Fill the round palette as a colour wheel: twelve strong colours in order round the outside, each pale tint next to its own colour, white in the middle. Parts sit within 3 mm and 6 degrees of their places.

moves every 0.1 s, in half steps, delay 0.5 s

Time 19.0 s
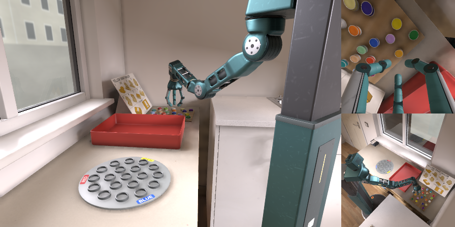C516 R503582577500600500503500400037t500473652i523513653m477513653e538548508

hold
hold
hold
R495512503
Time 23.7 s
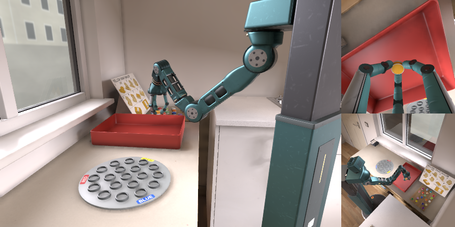C516 R477577519500600500544500410025t500478652i518510652m483510652e524568479

R467500386500472500500
R469500385498472501500
R470500387498472501500
R470502387498472501500
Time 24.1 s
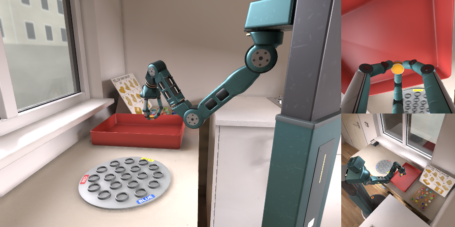C516 R470577493500600500562500421025t500478652i517510652m483510652e522570467

R471510389499472498500
R472520390499472498500i487491493m512492493
R474532396498474501500i487491493m512492493
R476542407498478501500i487491493m512492493
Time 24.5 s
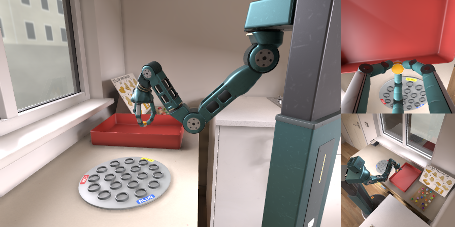C516 R464577472500600500575500434025t500478652i517510652m483510652e520570455

R482550429498484501500i488491493
R487552450498490501500i488491493m512492494
R493544473i488491493m512492494
R499532488500498500500i488491493m512492494
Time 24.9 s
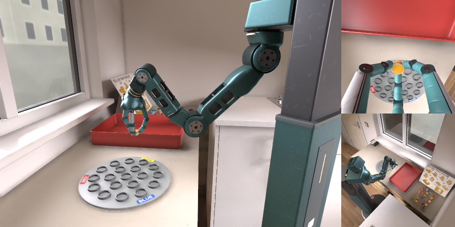C516 R458580449501600500587499450025t500478652i517510652m483510652e520569444

R500516497i488491493m512492494
R500506500i488491493m512492493
Ri488491494m512492494
Ri488491494m512492494
